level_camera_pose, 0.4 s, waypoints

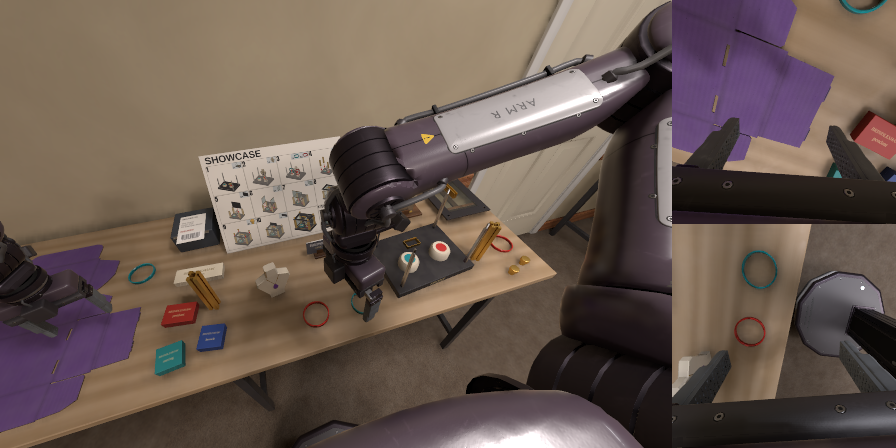R 27 430 243, 0 100 0, 54 0 -84, 110. L -557 535 232, 0 100 0, 84 0 54, 88. Base. Head -21 46. Camera 641, 0 72 70, 100 0 0
R507607311500600500554500416110 L361634308500600500584500554088 B500500500 E500500

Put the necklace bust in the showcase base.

B564490467
